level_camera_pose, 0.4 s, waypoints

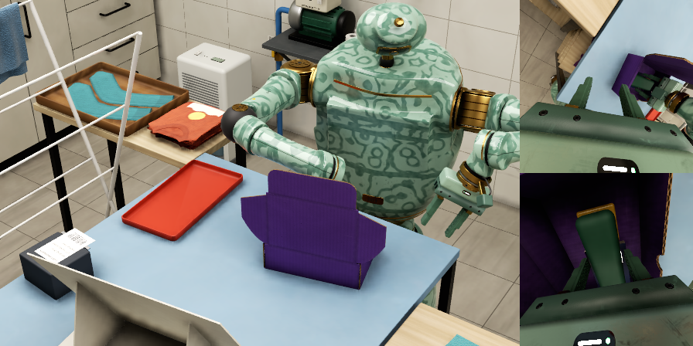R 118 1147 1475, -1 100 1, 36 0 93, 62. L 358 1034 1394, -46 89 -2, -88 -45 15, 49. Base. Camera 1186, -1 54 84, 100 2 0
R529787619499600501536500593062 L590759598454589498412455515049 B500500500

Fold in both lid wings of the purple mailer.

R529774619 L587757596449586498418453533049
